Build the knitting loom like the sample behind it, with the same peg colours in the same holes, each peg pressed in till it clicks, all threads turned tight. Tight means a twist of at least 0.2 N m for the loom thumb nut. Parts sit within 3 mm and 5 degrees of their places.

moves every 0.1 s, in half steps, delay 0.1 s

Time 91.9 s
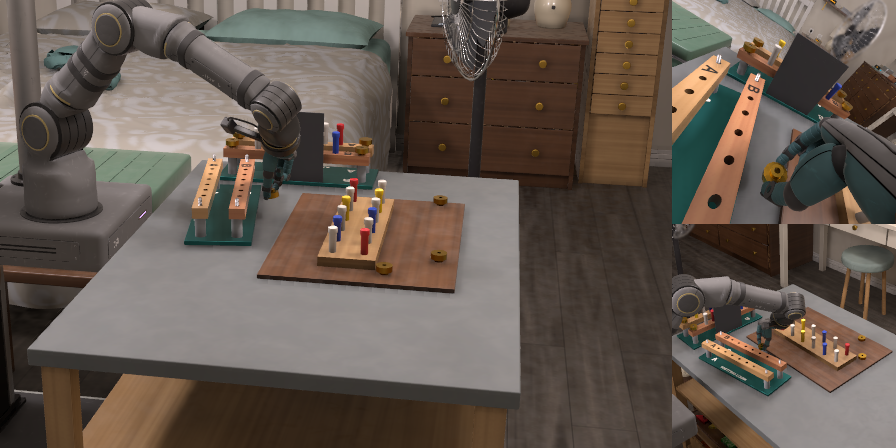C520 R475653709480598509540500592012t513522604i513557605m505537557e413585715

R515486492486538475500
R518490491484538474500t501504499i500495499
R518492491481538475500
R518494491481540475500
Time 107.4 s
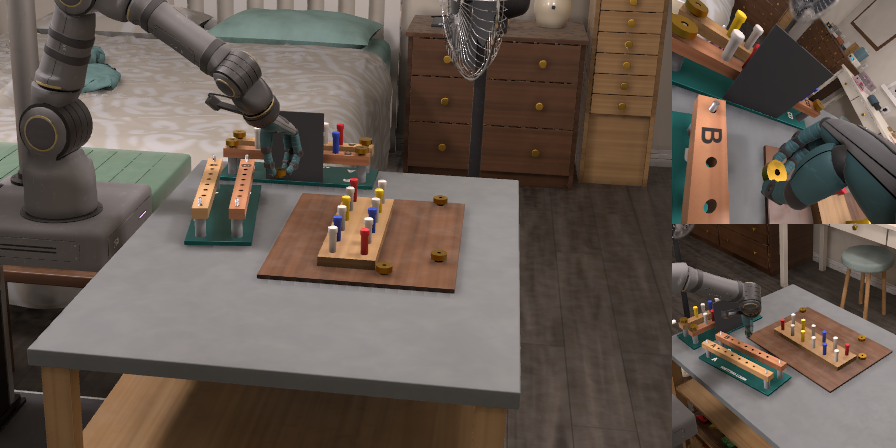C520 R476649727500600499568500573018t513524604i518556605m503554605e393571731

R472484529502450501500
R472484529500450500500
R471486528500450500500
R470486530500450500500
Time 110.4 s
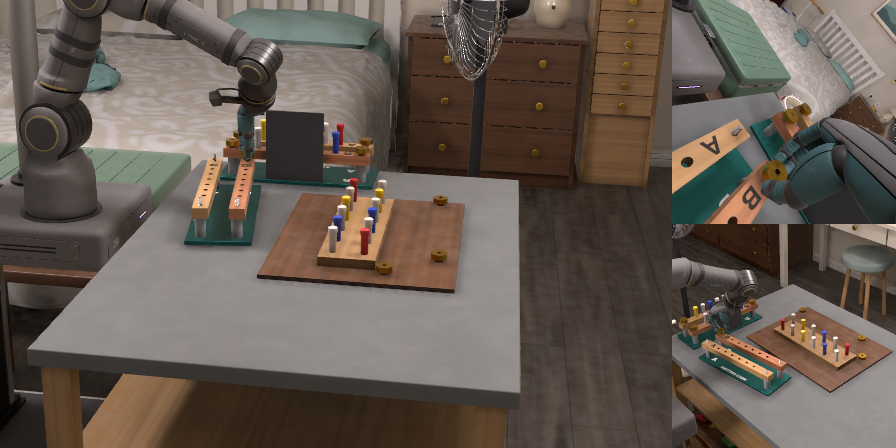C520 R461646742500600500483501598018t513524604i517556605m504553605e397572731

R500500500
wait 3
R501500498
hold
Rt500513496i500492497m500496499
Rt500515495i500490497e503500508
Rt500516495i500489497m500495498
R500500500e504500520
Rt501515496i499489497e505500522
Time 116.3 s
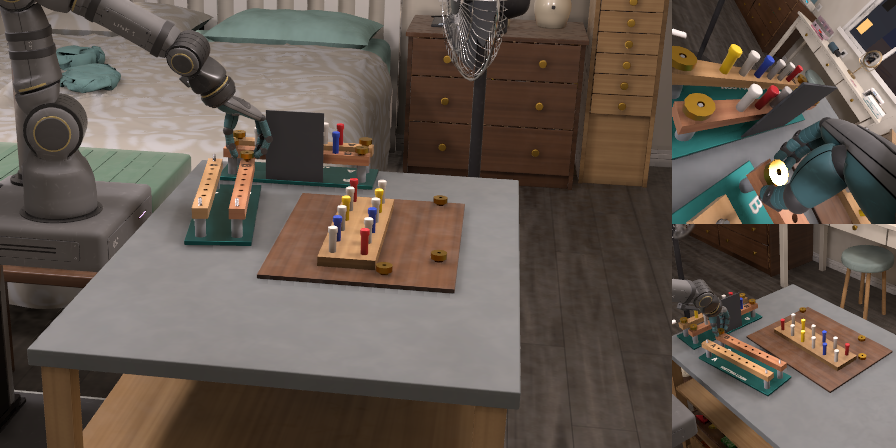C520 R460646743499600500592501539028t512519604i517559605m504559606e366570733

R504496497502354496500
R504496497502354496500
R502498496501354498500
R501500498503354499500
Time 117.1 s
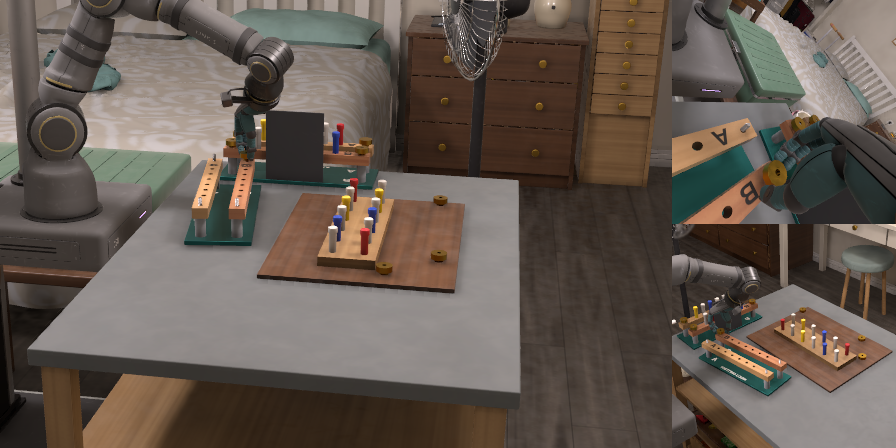C520 R461646742501600500456501590028t512519604i517559605m504559606e403575740

hold
R498500499
hold
hold
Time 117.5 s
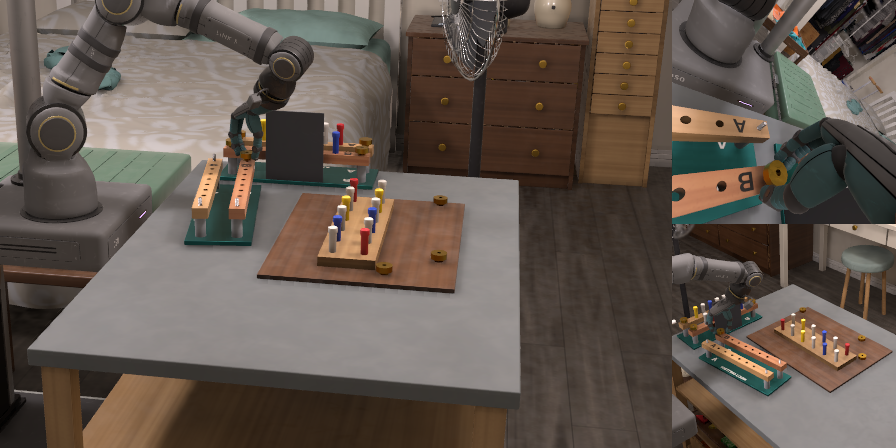C520 R461646742500600501430500572028t512519604i517559605m504559606e408578741

R500498500500502500500t501501500i500499500m499499500
R500498500498516499500t501505500i500495500m499494500
R500498500498532499500
R500500500498558499500t500505500i500495500
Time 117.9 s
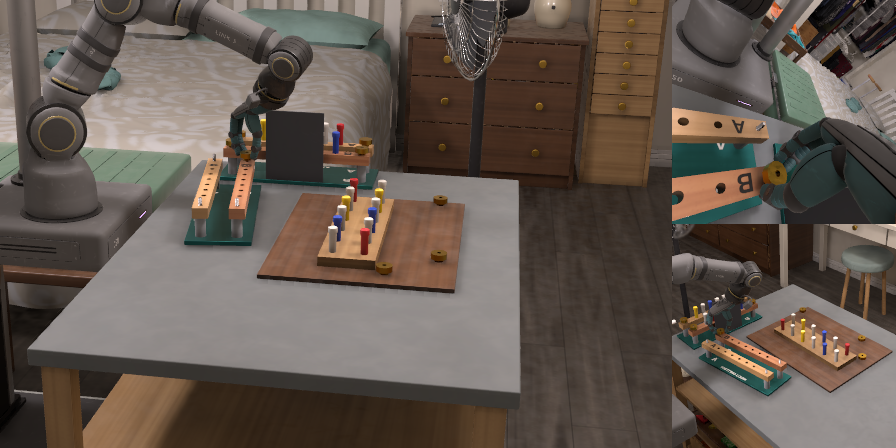C520 R461646742500600500433500574023t513521604i517557606m503556606e408577741

R499500497500578500500t500502499i500498499m500499499
R501500498500592500500t501508498i500495498m501497498
R501500498500598500500t502514496i500491497m501495498
R501500498500598500500t502515496i500490497m501494498
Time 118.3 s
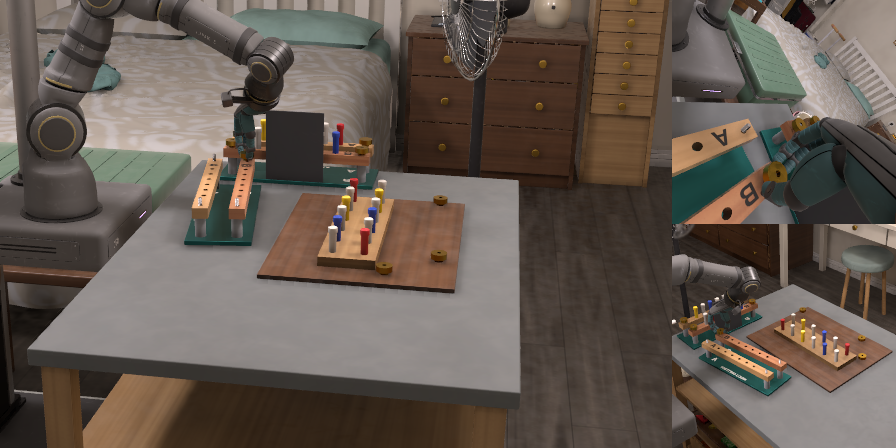C520 R461646742500600499470501595019t513523604i518555605m503555605e402574739

R500498500502598501500i499490497m500493498
R501498498503598499500t501514496
R501498498501600498500
R501498498500600500500
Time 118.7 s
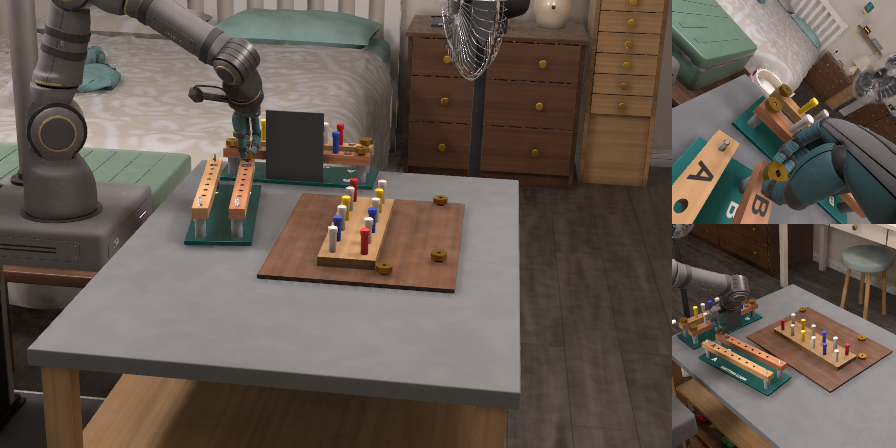C520 R461646742500600500526500597018t513524604i518554605m503555605e389570736

R503498499500598500500
R503500499500598500500
R501500498501598498500
R501500498501600498500
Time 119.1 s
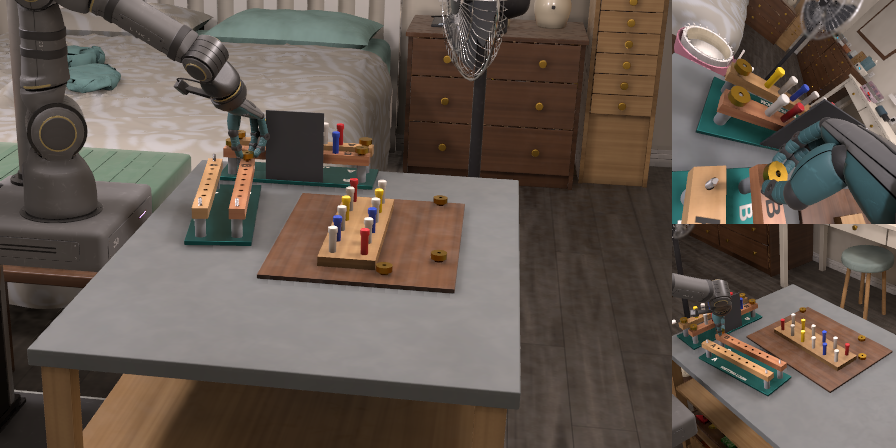C520 R461646743500600499573501568018t513524604i518554605m503554605e374569732

R502498496501600498500
R502498496500600500500
R502498496500600500500
R502498496500600500500
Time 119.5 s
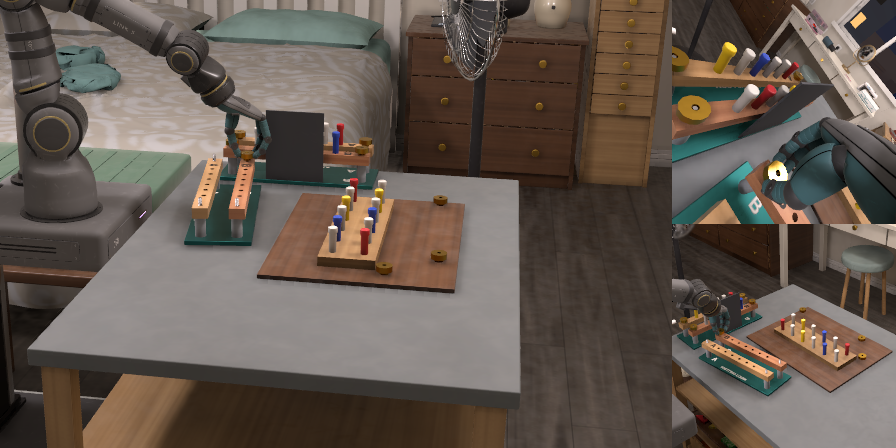C520 R461646743500600500598500519018t513524604i518555605m503555606e364570734

R502500496498600499500
R502500496498600499500
R502500496498600499500
R502498496500600500500e532510567
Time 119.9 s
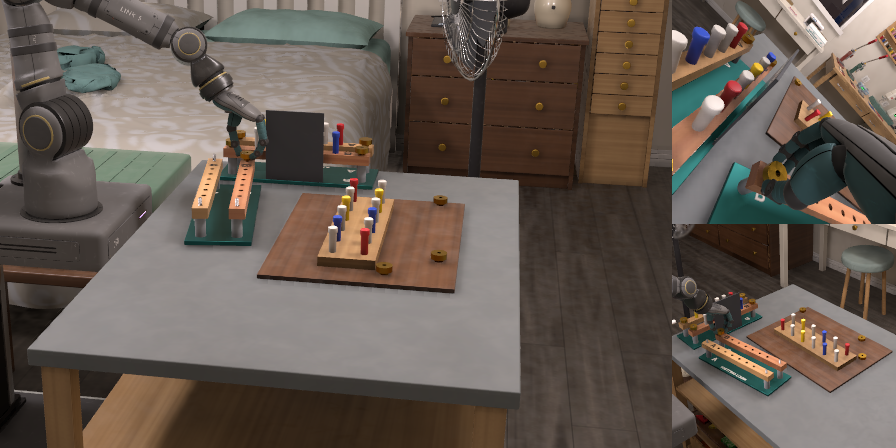C520 R461646743500600500593500464018t514524604i518555605m503554606e362571747

R500498496501602498500
R500500496501602498500
R500498496500600500500
R500498496500600500500e577504524
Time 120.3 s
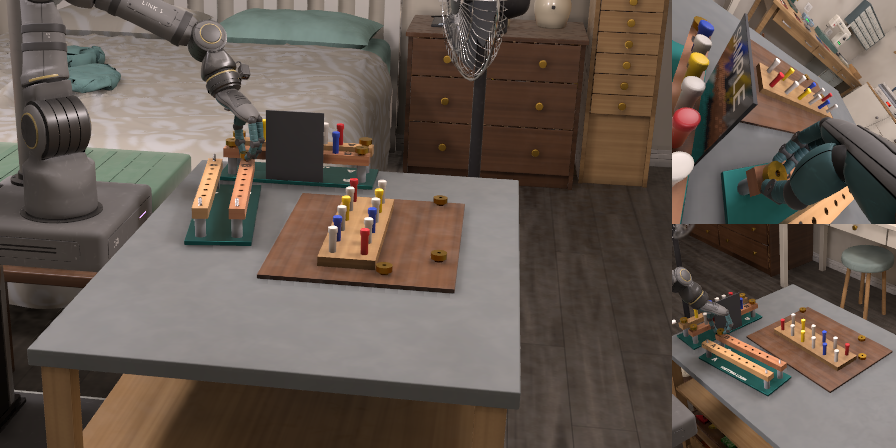C520 R461646743500600500559499419018t514524604i518554605m503554605e368573757

R500496496500600500500
R500498496500600500500
R499498497502600501500
R499498497502600501500t499516495
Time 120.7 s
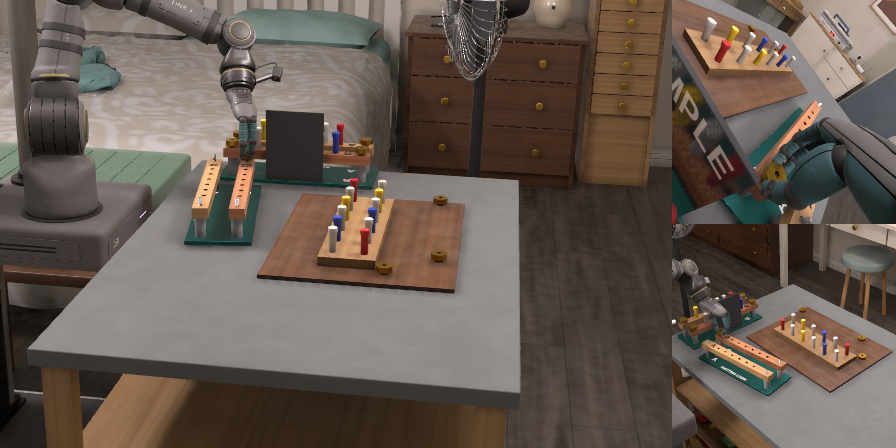C520 R461646742501600499507499400018t514523604i518554605m503554605e380574763

R499498497502598501500
R499498497502590501500
R498498499503578499500e563538522
R498498499503552499500
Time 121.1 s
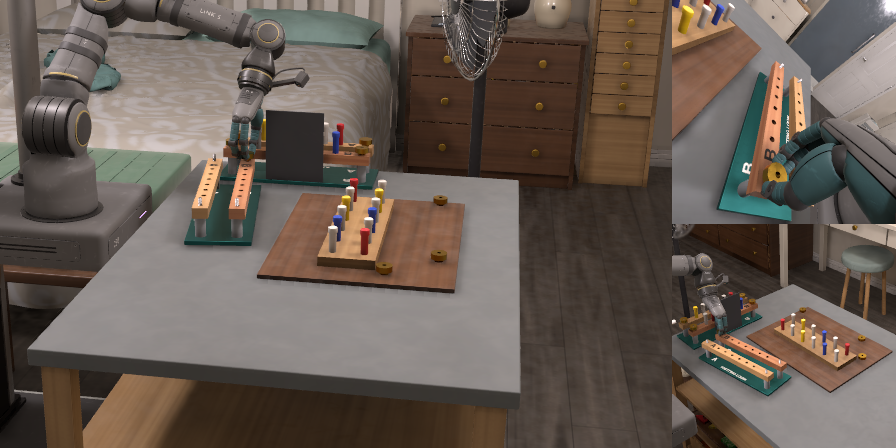C520 R461646742500600499455499411018t512523604i518553605m503554605e393583774

R498498499502528501500
hold
hold
hold
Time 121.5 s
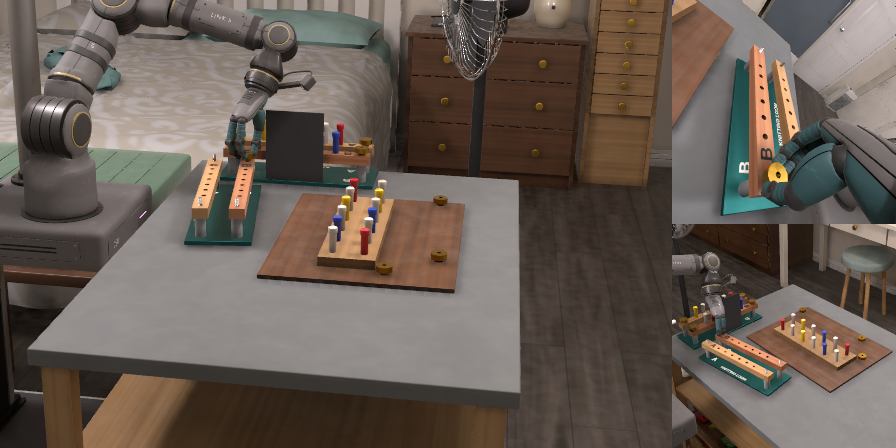C520 R461646742500600499440499420018t512523604i518553605m503554605e398586775

R500498500501484498500t501512497i500494499m500496498
R500498500501464498500t500504499i500498499m500499499
R498498499501426498500t500499500i500501500m500501500e438460476
R498496499502394501500t500499500i500501500m500501500
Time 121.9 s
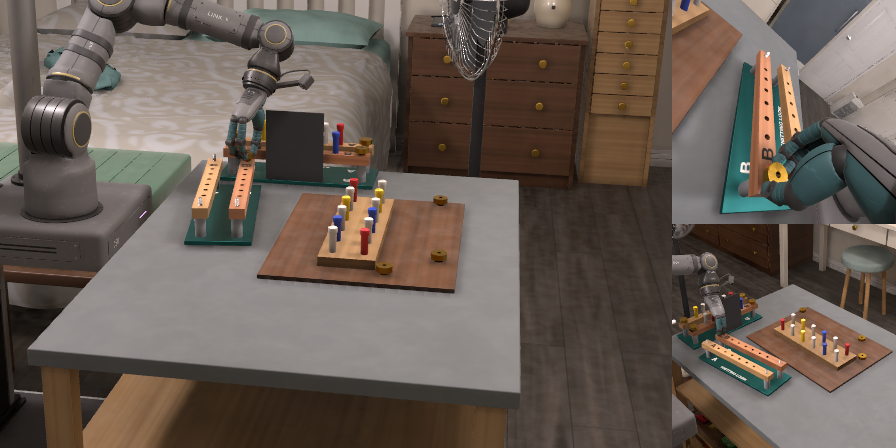C520 R461646742501600499449499414019t513522604i518554605m503554605e396585775

R498496499499372502500t499498500i500502500m500502500
R500498500499366502500t499498500i500503500m500503500
R500504500501362503500t498498499i500503500m500503500e397456420
R501506503501358503500
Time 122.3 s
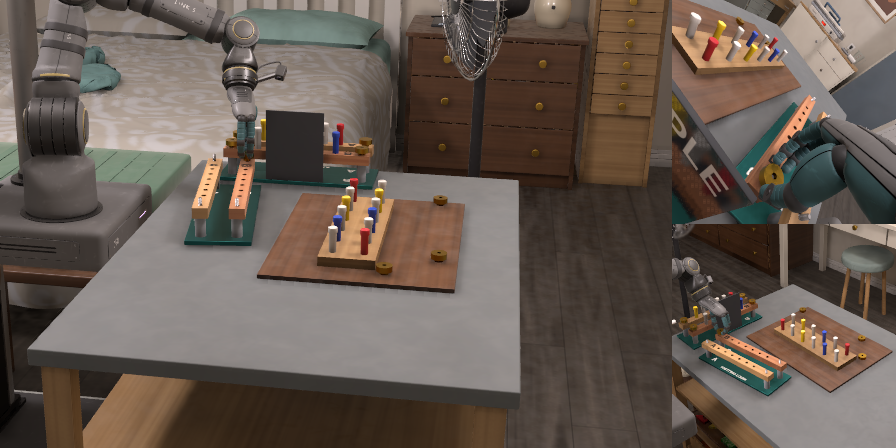C520 R461645742501600499515499401025t513519605i518556605m503556605e381576765

R499504502501356503500e402490454
R499500502500354500500m500501500
R500498500501360498500t500501500m500502500
R501498498499368497500t501501501i500501500
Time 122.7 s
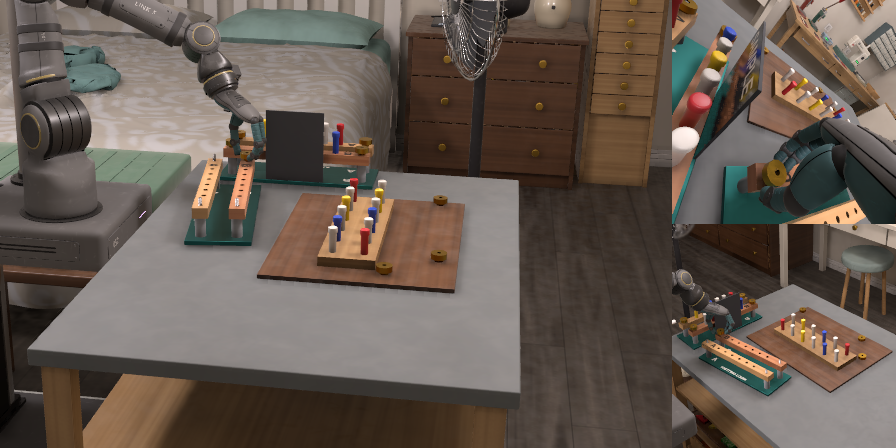C520 R461646743499600500583501444028t512518604i518558605m503558605e366572755

R501498498499376497500
R502500496499378497500
R502502496500378500500
R502502496500372500500
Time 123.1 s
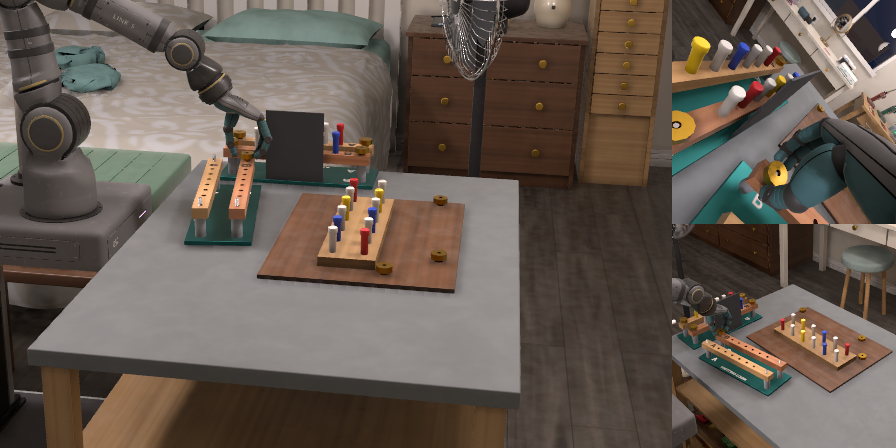C520 R460646743500600500599500511028t513519605i518559605m503560605e362570739

R502500496500366500500
R504498497501360498500i500501500
R504496497502356496500
R504496497502354496500
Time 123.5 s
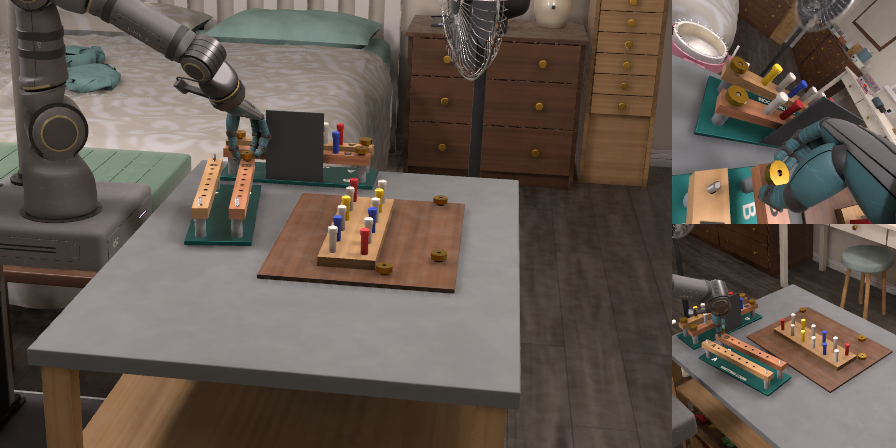C520 R460646743499600499565502576028t513519605i518559605m503560605e373569731

R504498497501354498500
R501500498502354501500
R501500498502356501500
R498500499502366501500
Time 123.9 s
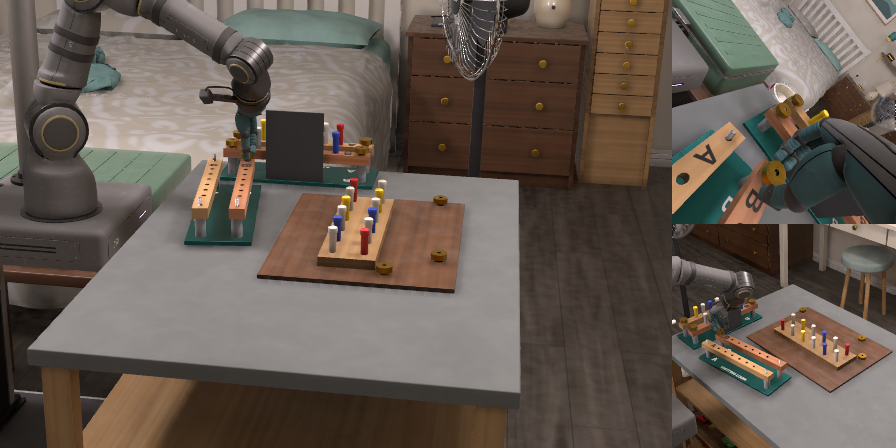C520 R461646742501600499488501599028t513519605i518560605m503560605e394571738

R499500497502384501500
R498500499501420503500
hold
hold
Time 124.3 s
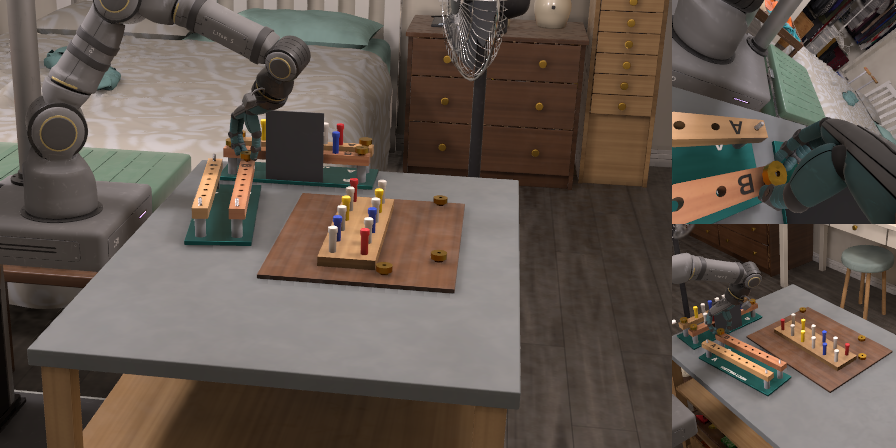C520 R461646742500600500433500574028t513519605i518560605m503560605e407577742

hold
hold
R501500498501516498500t500503500i500499500m500498500
R501500498501534498500t500506500i500496500m500495500
R501498498501566498500t500506500
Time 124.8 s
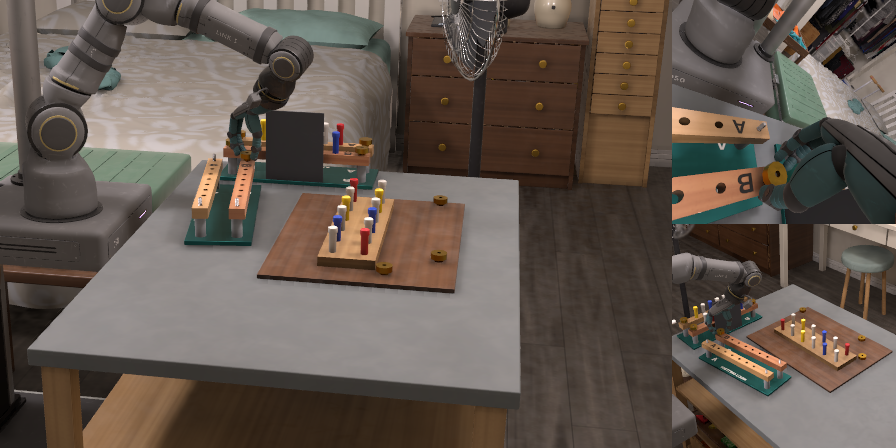C520 R461646742500600500431500573028t513519605i518560605m503559605e408578742

R500498500500592500500i500496500m500495500
R500498500500612500500t500501499m500499500
R500498500503620499500t502508498i500497499m500498499
R500498500503622499500t502514496i499494498m501497498
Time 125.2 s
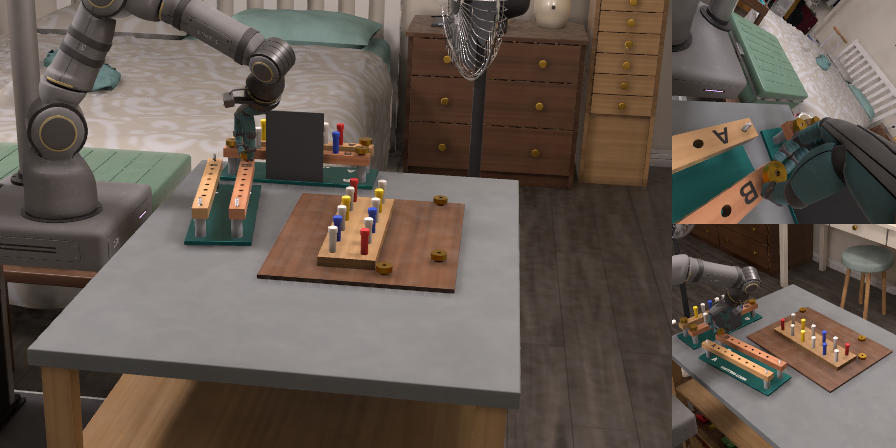C520 R461646742501600499470501595021t512522605i518556605m503555606e401574740

R500498500503622499500
R500498500502622501500
R500498500502622501500i500494499m500496499
R502498501500622500500t503515496i500493498
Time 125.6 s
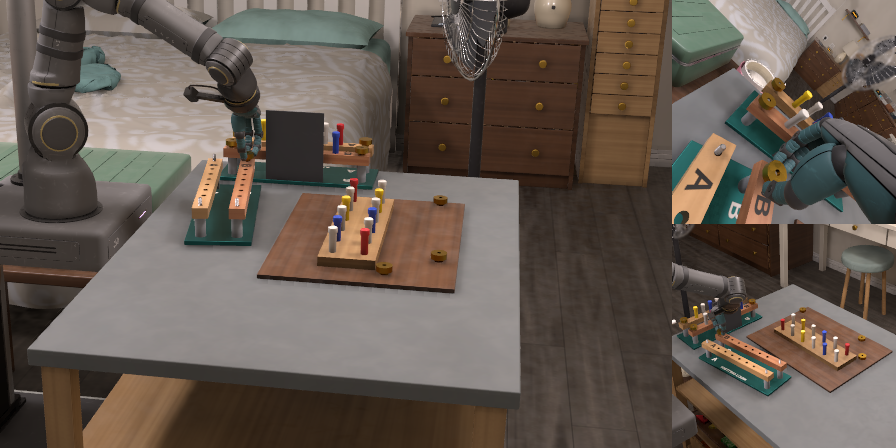C520 R461646742500600500538500593019t512524604i518556605m504555605e384569734

R502498501501622498500t503516495i500492497m500495498
R503498499501620498500t503516495i499491497m500494498
R503498499501620498500
R503498499501618498500i499491498
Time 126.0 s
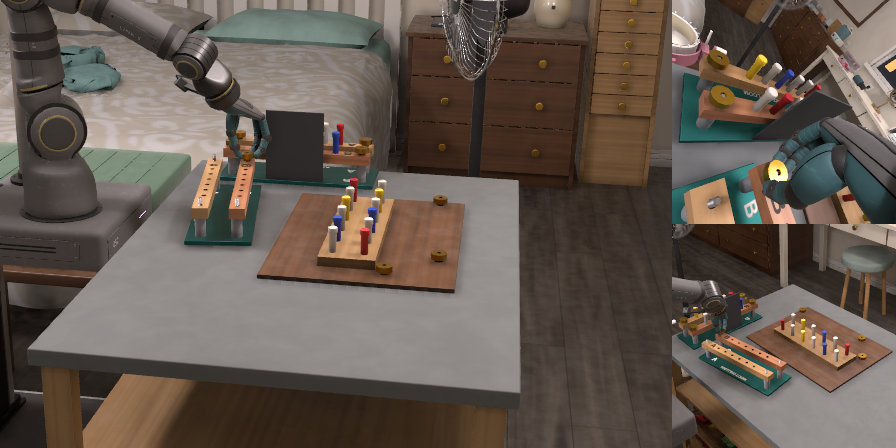C520 R460646742500600500588500547018t512525604i518556604m503555605e367569731

R504498500501618498500
R505498498501618498500
R504498497501622498500
R504498497501624498500
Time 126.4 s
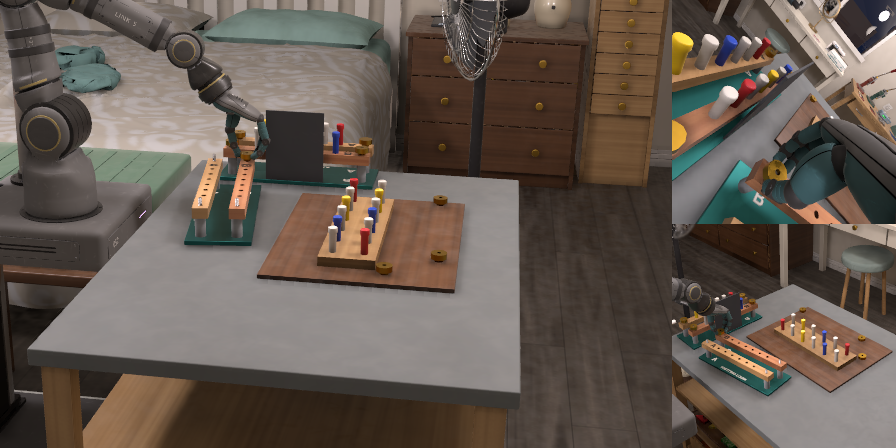C520 R461646743500600500599500483018t513524604i518556605m503555605e361571744

R504498497501624498500e551508565
R504498497501622498500
R502498496500618500500e584500519
R502496496500614500500
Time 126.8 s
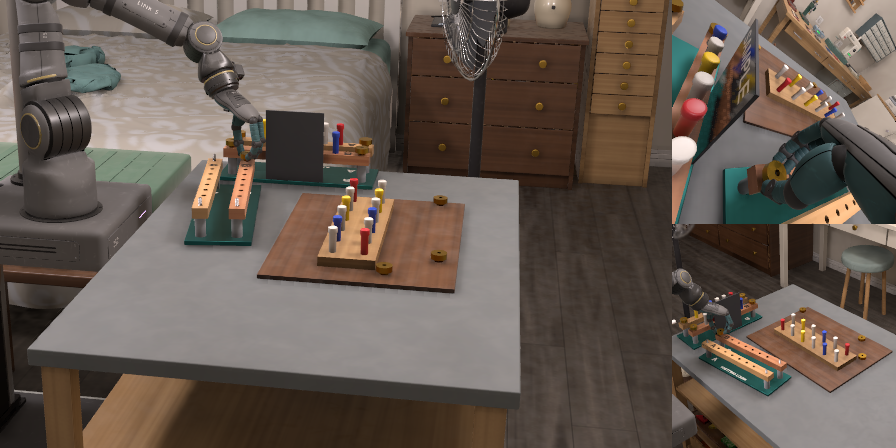C520 R461646743500600500565500424018t513524604i518555605m503554605e368572755

R502496496500608500500
R502496496501608498500
R500498496503612499500
R500500496502614501500
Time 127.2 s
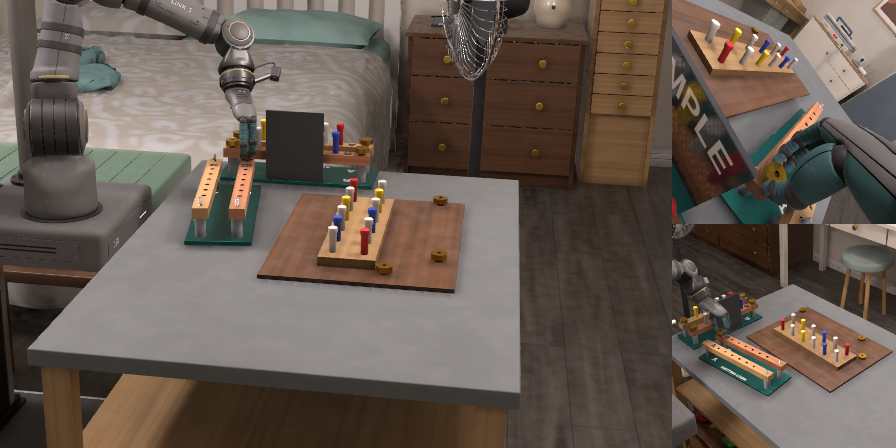C520 R461646743501600499509499400018t513523605i518554605m503554605e382574761

R499500497504606502500
R501498498504590502500
R501498498502558501500
Re525512503
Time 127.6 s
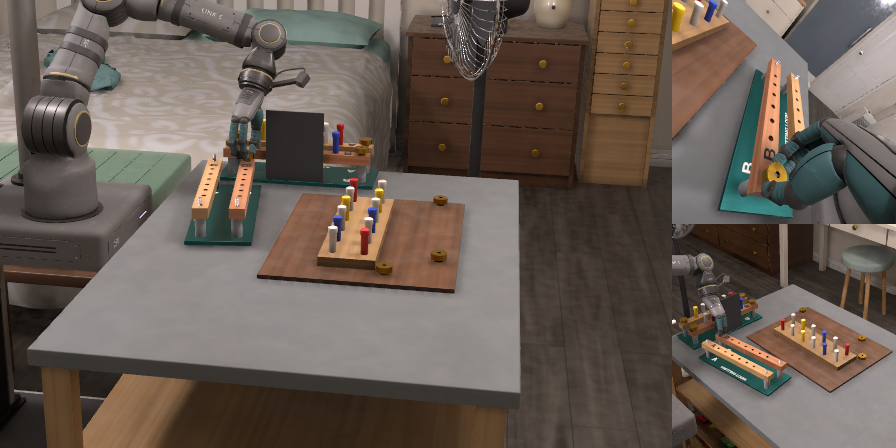C520 R461646742501600499451500413018t512523605i518554605m503554605e395583773

hold
hold
Rt504518494i500494498m500496498
R501500498500500500500
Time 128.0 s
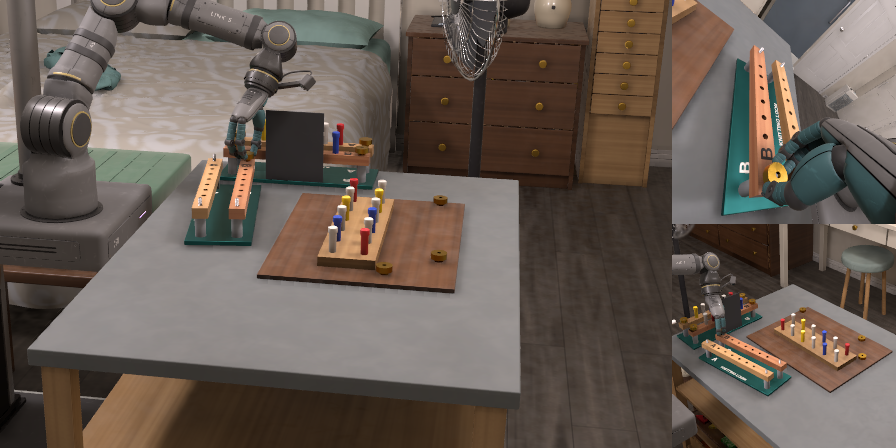C520 R461646742500600499440499420018t512523604i518554605m503554605e398585773

hold
hold
hold
hold
R499498497504484500500t502509498i499497499m500498499
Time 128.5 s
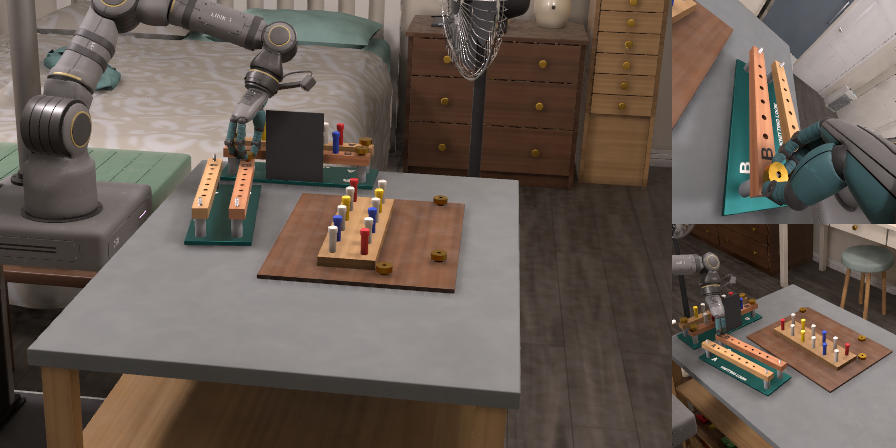C520 R461646742500600498440499420018t512524604i518553604m503554604e398585773

R498498499504464500500t499500500i500500501m500499500
R498498499503426499500t500499500i500501500m500501500e439458470
R498496499503396499500t500499500i500502500m500502500
R499498502500384500500t500499499i500503499m500503500
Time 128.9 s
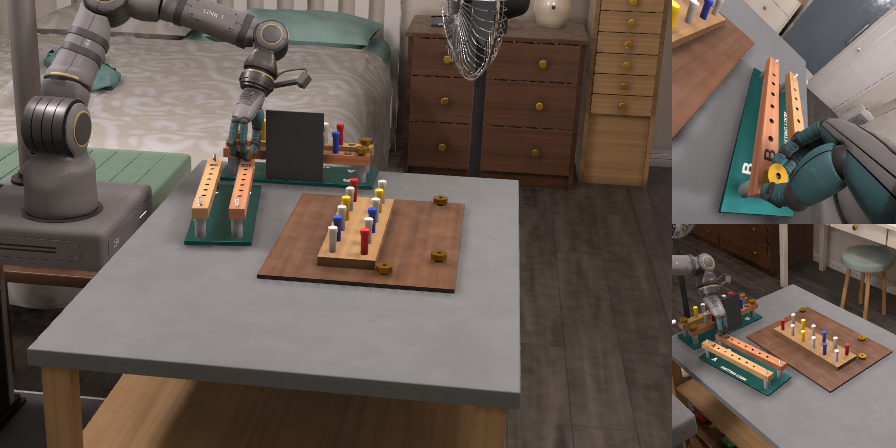C520 R461646742501600499460500408021t513520605i518554605m503554604e394582772

R499498502500386500500t499499499i500503500m500503500e421440399
R499502502499392502500t499500499e429454405
R499506502501392503500t499500500e422476446
R499506502501388503500
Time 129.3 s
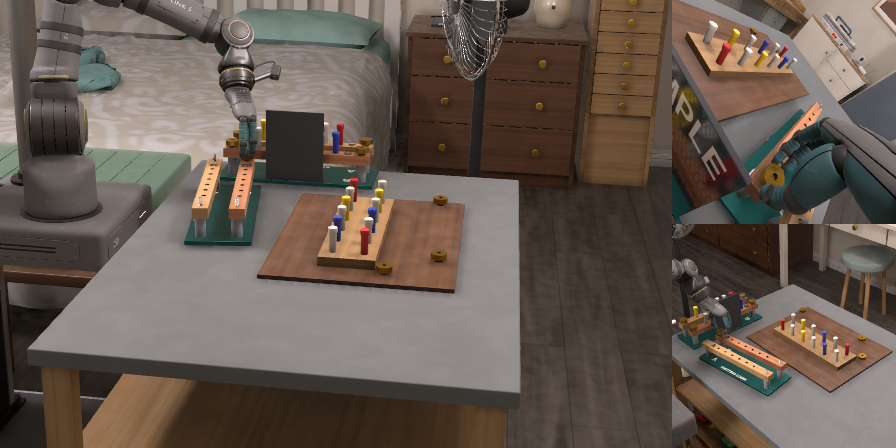C520 R461646742501600500523499403026t513519604i518557605m503558604e380573758

R499502502499378502500
R500496500500368500500m500501500
R501496498501364498500i500501500
R501496498501368498500
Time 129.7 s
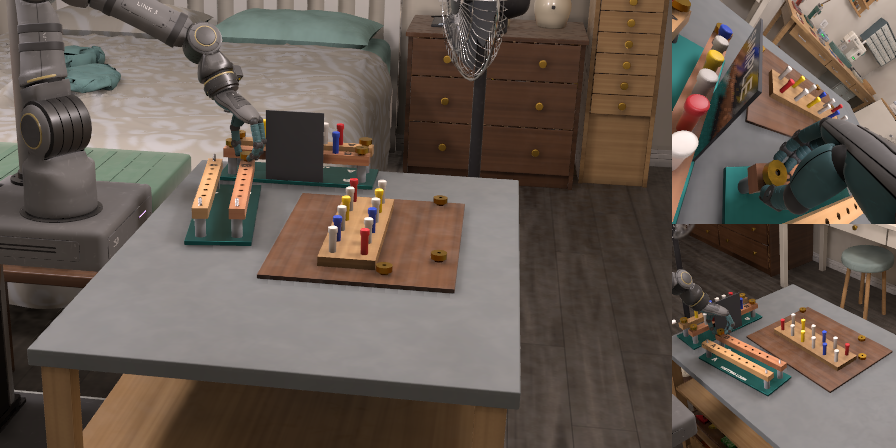C520 R461646743499600500580501440026t512519604i518558605m503558604e367572754

R501498498499374497500
R502500496499380497500t501500500i500501500
R502502496499382497500m501501500
R502502496498378499500
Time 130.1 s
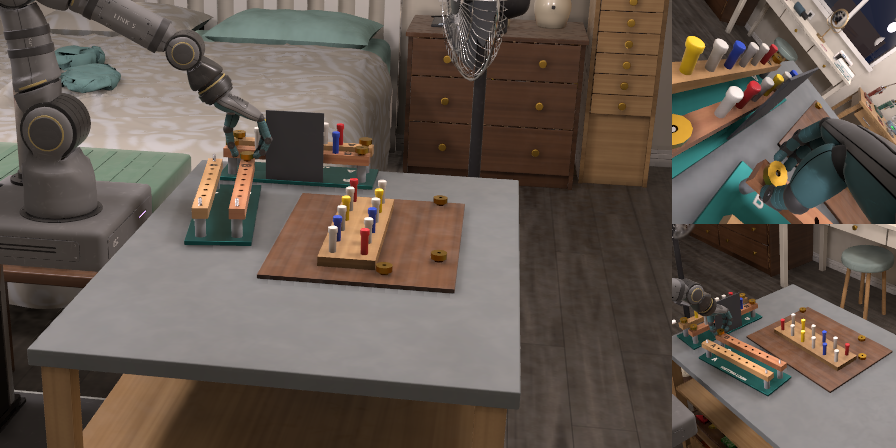C520 R461646743500600501600500507027t512519604i518559605m503559604e362570739

R502502496498370499500m500501501
R504498497499362497500
R504496497502358496500
R504496497502356496500
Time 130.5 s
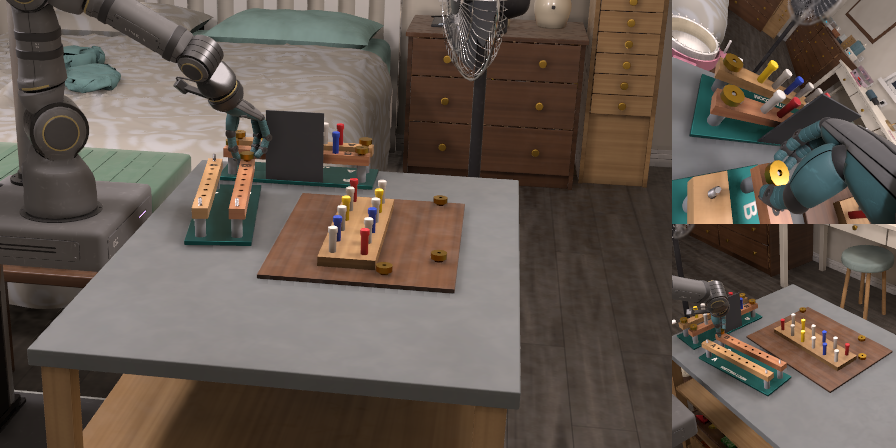C520 R460647743499600499569501572028t513519604i518559605m503560605e371569730

R504498497501354498500i500501501
R502498496501354498500
R501500498500354500500
R498500499502362501500
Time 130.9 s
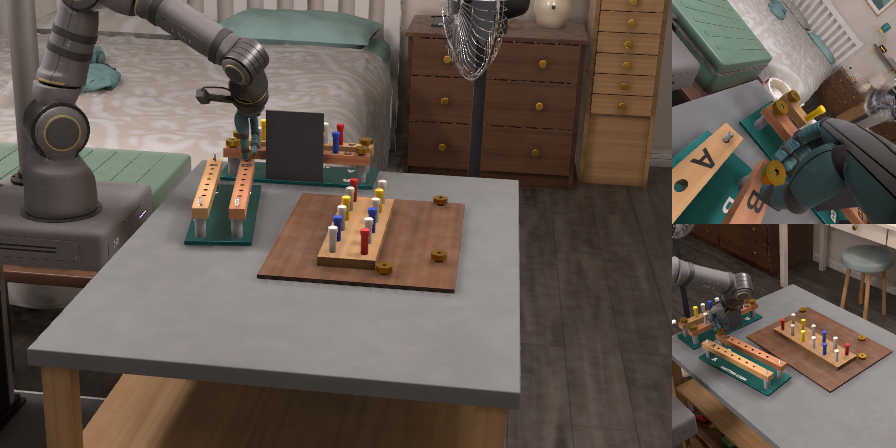C520 R461646742501600499494501600028t513519604i518560606m503560605e393571739

R498500499501376503500
R498500499501408503500
hold
R501500498500478500500
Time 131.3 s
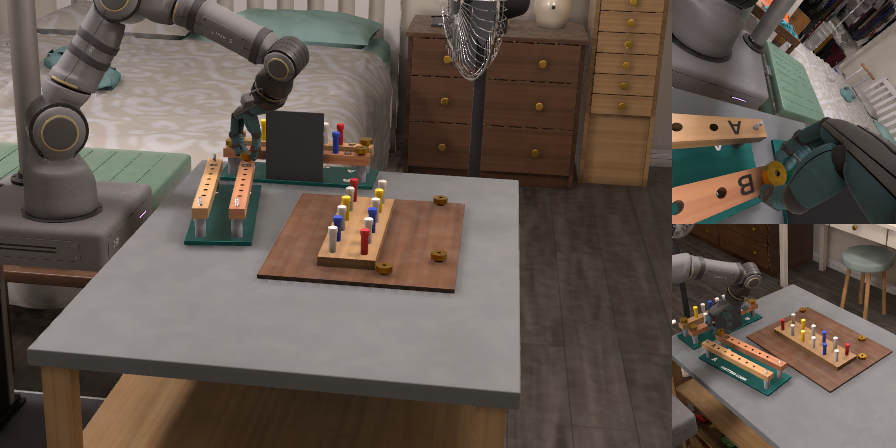C520 R461646742501600500434501575028t513519604i518560606m503560605e407577743

hold
hold
hold
R498500499502516501500t500503501i500495500m501496500
R498500499502536501500t500504501i500493500m501495500
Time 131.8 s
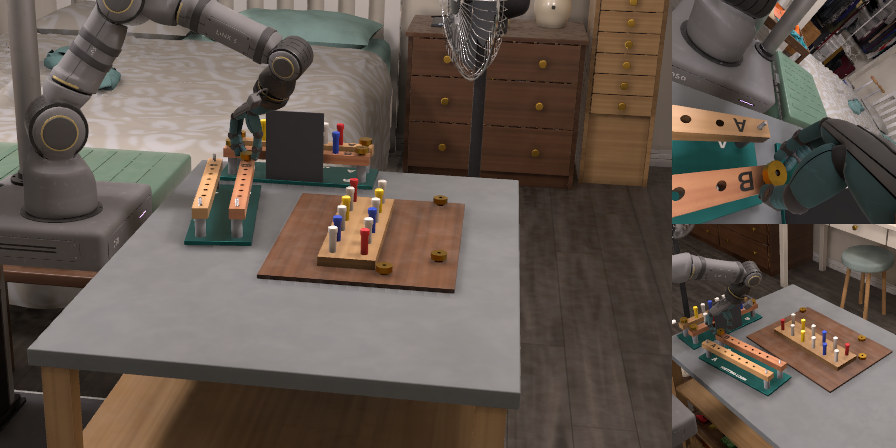C520 R461646742501600500430501572028t513519604i518560606m503560605e408578744

R496500498502574501500t500505500m500494500
R499498497502606501500t500502499i499497499m500499499
R499498497502630501500t501507498i499495498m500499499
R501498498502642501500t502513496i499492497m500498498
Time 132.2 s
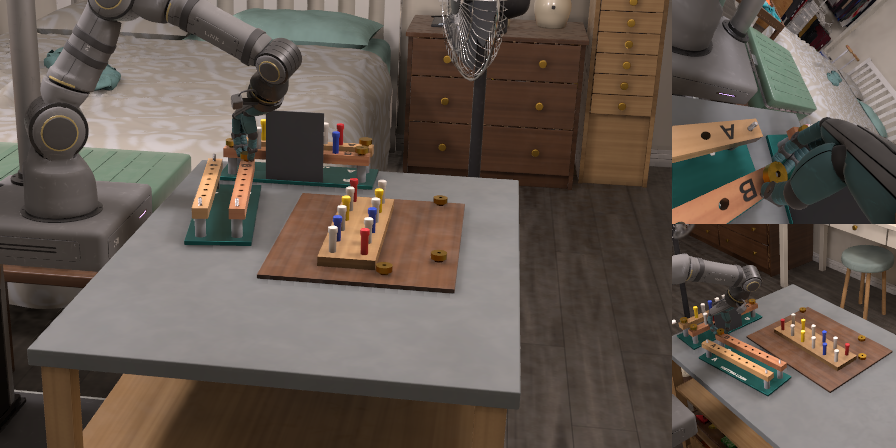C520 R461646742501600500457500590021t512522605i518555606m503555606e404575742

R500498500501646503500t502513496i499491497m500496498
R503498499501646503500t501510498i500492498m500496499
R503498499501646503500t501511497i499491497m500496499
R503498499500644500500t501512497i499490497
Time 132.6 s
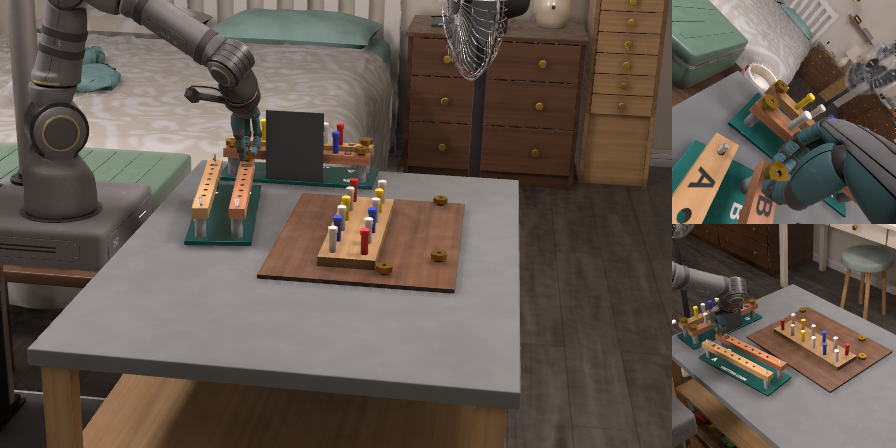C520 R460646742499600500536500593018t513524604i518555605m503556605e384569735

R503498499499636497500t501513496m500495498
R504498497499628497500
R504498495499622497500i500489497
R504498495501618498500
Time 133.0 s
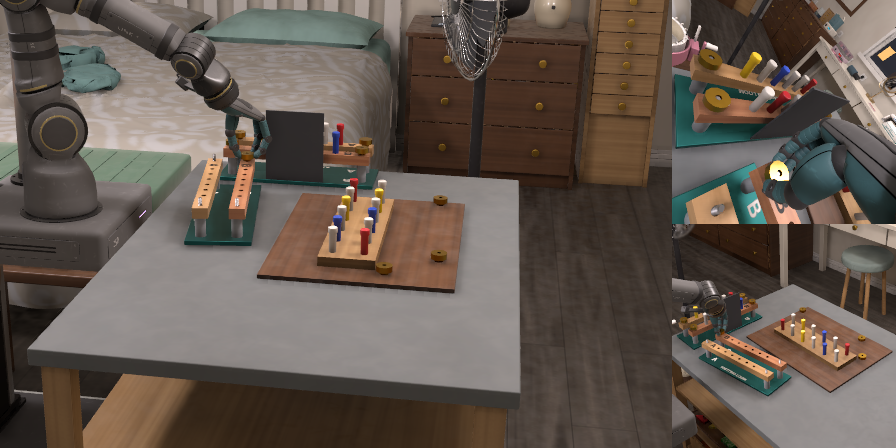C520 R460646743499600500591501540018t513525604i518555605m503556605e366570731

R503498495500618500500
R503498495500624500500
R503498495497632501500
R503500495497640501500
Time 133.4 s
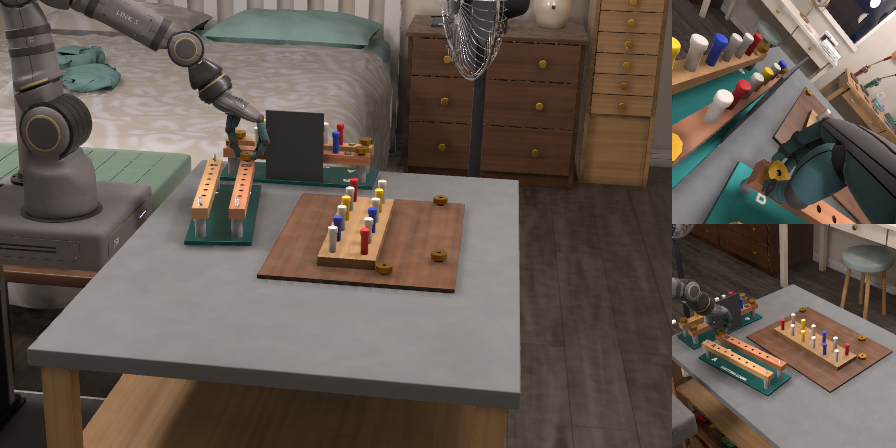C520 R461646743500600502597501475018t513525604i519555605m503556605e362571744

R501500494496642503500
R501500494497632501500
R501496494500614500500e634492390
R501494494501602498500e639508368
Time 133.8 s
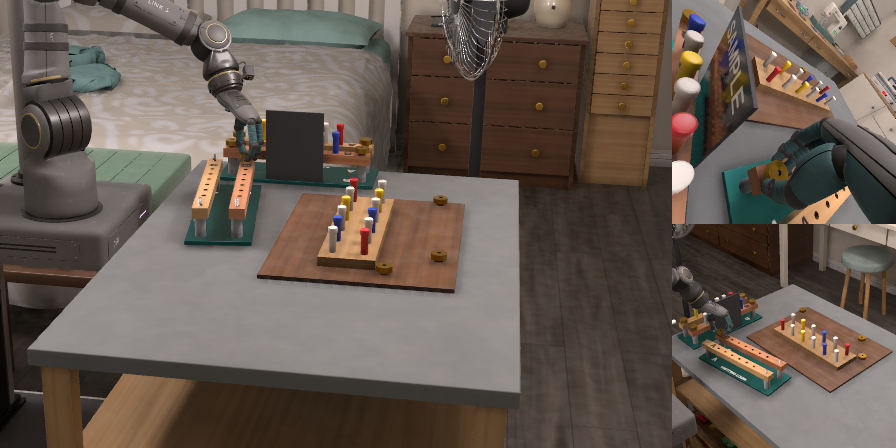C520 R461647743499600501552501415018t514525604i519555605m503555604e374570749

R501494494500608500500
R499498493499622502500
R498500495498626504500t499513496i498491497
R498498495498618504500m501497499e588540492
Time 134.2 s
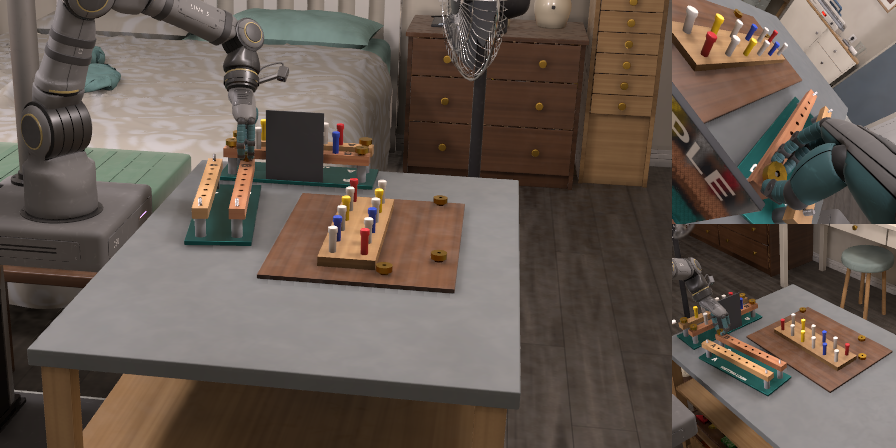C520 R461646743501600502493502400018t513524604i519554605m503555604e397573730

R497498496498588504500t500514496
hold
R496498498499522502500
hold
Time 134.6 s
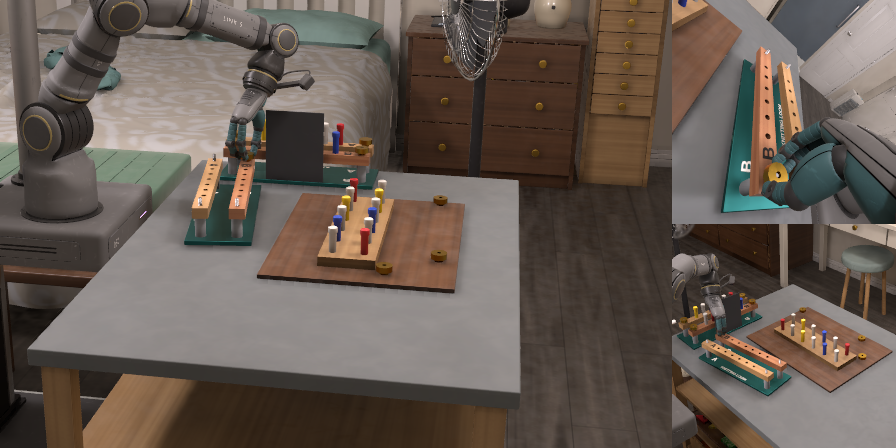C520 R461647742501600501442501419018t512523604i518553605m504555604e408578728

hold
hold
R498498499500500500500
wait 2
Rt502515495
